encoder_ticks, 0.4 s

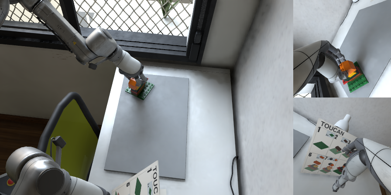R joints 98 27 -62 87 -116 95 -103, 600 97 1031, 0 0 -100, 100 0 0, 104, tips 9 -10 133, 25 112 135, 7 113 135, -11 113 131. L joints 32 116 -62 119 56 -22 35, 503 619 895, 6 28 -96, -98 18 -1, 25, tips 15 -27 134, 26 -69 136, 6 -69 134, -11 -47 60. Torso joints 610. Base. Camera 773 -36 1764, -18 55 -81, 94 33 1
3165,2357,1338,3042,723,3131,872,104,9,-10,133,25,112,135,7,113,135,-11,113,131,2409,3367,1337,3401,2680,1796,2452,25,15,-27,134,26,-69,136,6,-69,134,-11,-47,60,610,0,0,2048

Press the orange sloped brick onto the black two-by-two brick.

3167,2355,1338,3040,724,3131,871,104,9,-10,133,25,112,135,7,113,135,-11,113,131,2408,3367,1340,3401,2694,1795,2441,13,15,-26,134,26,-69,135,7,-70,134,-11,-47,60,609,0,0,2048
